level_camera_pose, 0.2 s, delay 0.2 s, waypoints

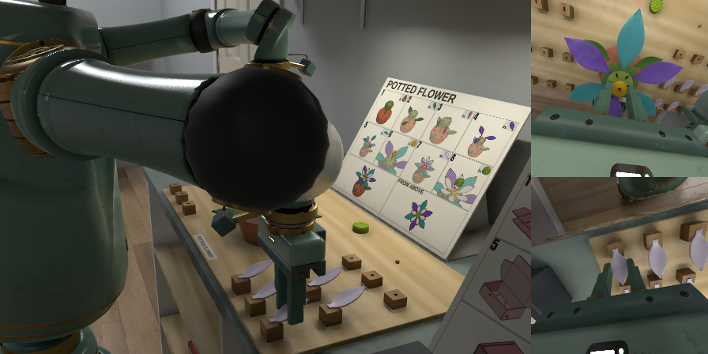R 31 386 585, 1 100 0, -37 0 93, 26. L 9 243 894, 1 100 2, 38 2 -93, 25. Base. Camera 434, 0 32 95, 100 1 0
R508597396501600500463500593026 L502561473501600502538502407025 B500500500

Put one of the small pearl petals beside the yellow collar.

R508596396501600500462500593017 L502562473500600502537502407017
